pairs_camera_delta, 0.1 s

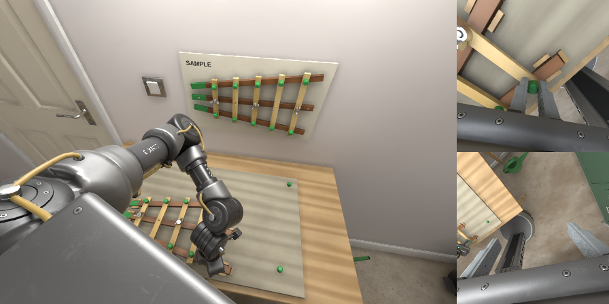R 519 119 221, 0 69 73, 84 39 -37, 110. L -48 363 669, 0 69 73, 30 69 -66, 17. Base. Head 33 47. Camera 781, 0 -69 -73

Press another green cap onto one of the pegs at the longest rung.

R: position x=+0 y=-1 z=+0 | L: position x=+0 y=-3 z=-3 rotation rx=-0.1 ry=+0.1 rz=-0.1 grip=-17 | base forward=+0 left=+0 turn_left=+0.0
